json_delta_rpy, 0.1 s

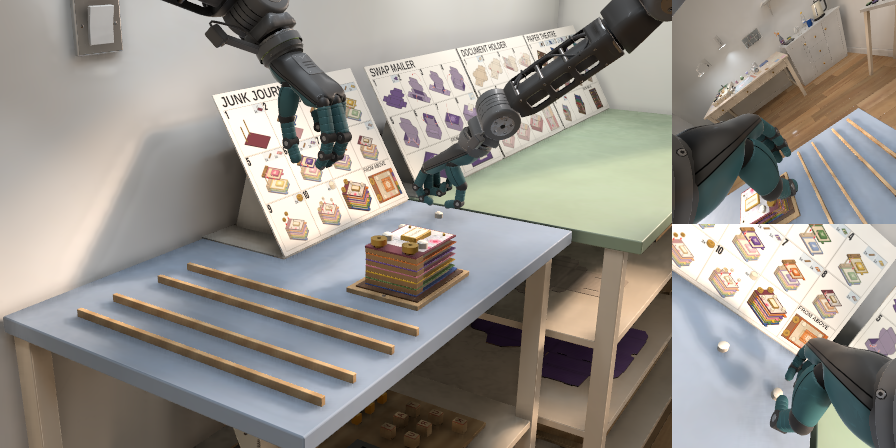R 359 -340 18, 0 0 -100, 96 27 0, 14, tips 17 27 107, 17 68 108, 6 43 74, -10 40 66. L 158 130 233, 0 1 -100, 96 27 0, 33, tips 15 -23 124, 24 -71 125, 6 -71 125, -10 -40 66. Base. Camera -704 787 496, 74 -60 -32, -63 -78 0

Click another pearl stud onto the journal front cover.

{"right": {"position": {"x": -0.5, "y": 0.3, "z": -4.7}}}
